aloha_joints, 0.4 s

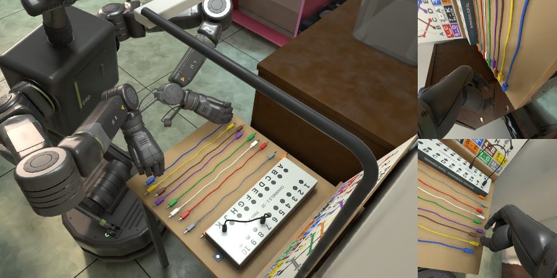R joints 121 30 -105 139 75 -101 139, 374 -127 109, 0 0 -100, 85 -53 0, 8, tips 15 30 124, 15 64 126, 7 44 74, -10 40 66, -21 39 60. L joints 108 28 -122 130 32 -108 61, 461 200 55, 29 79 -54, -92 38 7, 9, tips 15 -30 125, 15 -63 125, 6 -44 74, -10 -41 66, -21 -39 60. Torso joints 176. Base. Camera 714 -543 900, -24 57 -79, 92 39 0
[1.879, 0.484, -2.121, 2.273, 0.555, -1.893, 1.072, 0.09, 0.015, -0.030, 0.125, 0.015, -0.063, 0.125, 0.006, -0.044, 0.074, -0.010, -0.041, 0.066, -0.021, -0.039, 0.060, 2.120, 0.521, -1.840, 2.432, 1.302, -1.771, 2.420, 0.09, 0.015, 0.030, 0.124, 0.015, 0.064, 0.126, 0.007, 0.044, 0.074, -0.010, 0.040, 0.066, -0.021, 0.039, 0.060, 0.176, 0.000, 0.000, 0.000]

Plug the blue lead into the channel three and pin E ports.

[1.802, 0.463, -2.177, 2.230, 0.471, -1.878, 1.110, 0.09, 0.015, -0.031, 0.124, 0.015, -0.064, 0.126, 0.006, -0.044, 0.074, -0.010, -0.041, 0.066, -0.021, -0.039, 0.060, 2.121, 0.522, -1.839, 2.433, 1.303, -1.771, 2.420, 0.08, 0.015, 0.031, 0.124, 0.015, 0.064, 0.126, 0.007, 0.044, 0.073, -0.010, 0.040, 0.065, -0.021, 0.039, 0.060, 0.176, 0.000, 0.000, 0.000]
